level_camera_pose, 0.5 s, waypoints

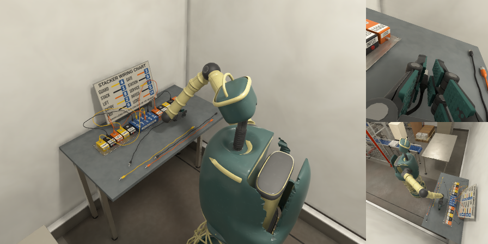R 21 1286 1701, 52 39 76, 82 2 -58, 14. Base. Camera 2212, 1 63 78, 100 -1 0
R505822675552539576582502442014 B500500500

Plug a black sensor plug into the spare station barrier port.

R494807680547570554555524420007
